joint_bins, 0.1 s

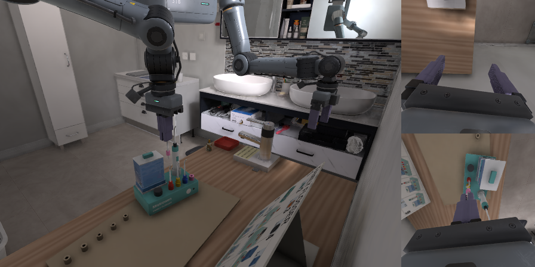R joints 63 63 -94 121 -71 -25 41, 321 -290 1053, 0 0 -100, -97 -24 0, 3. L joints 15 1 1 85 5 -99 -6, 517 265 1013, 0 0 -100, 0 100 0, 94. Torso joints 671. Base. Camera 823 -595 1320, -69 60 -41, 65 76 0

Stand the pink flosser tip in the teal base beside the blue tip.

134 122 125 131 124 129 124 1 128 128 128 128 128 128 128 255 128 128 128 128
